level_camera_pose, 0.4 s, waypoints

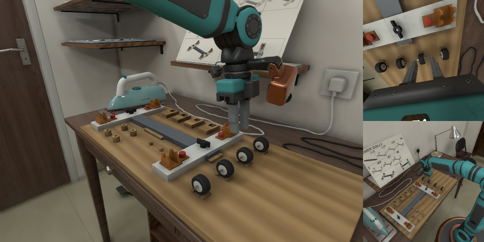R 141 215 484, 8 99 -9, 74 0 67, 32. Camera 1084, -1 38 93, 100 2 0
R535554371508599491574500567032

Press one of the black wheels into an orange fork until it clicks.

R538560364512598487574500567032
